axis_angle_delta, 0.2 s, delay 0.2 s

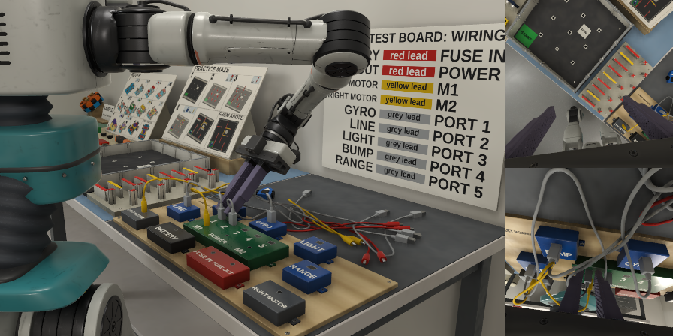R 178 -355 49, -46 54 -71, -76 -65 0, 21. L 439 -43 330, 0 0 -100, 0 -100 0, 128. Base. Camera -709 -447 364, 97 4 -25, 4 -100 0

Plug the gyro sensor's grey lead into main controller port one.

right position: 0.4 -0.5 0.6; rotation: -0.77 -0.60 0.21 0.2; gripper: 2.1
left position: 0.0 0.0 0.0
